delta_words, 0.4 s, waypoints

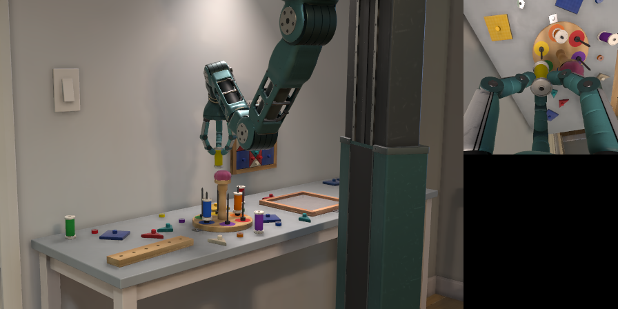R -39 265 1876, 0 100 0, -3 0 -100, 19, tips 0 -17 152, 16 9 152, -15 9 152. Base. Camera 481, 0 15 99, 100 -1 0

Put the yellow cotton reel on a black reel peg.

R left 1 down 69 near 2 tipnear 1 tipleft 1 close 15t500508496i490494494m511494494 B500500500
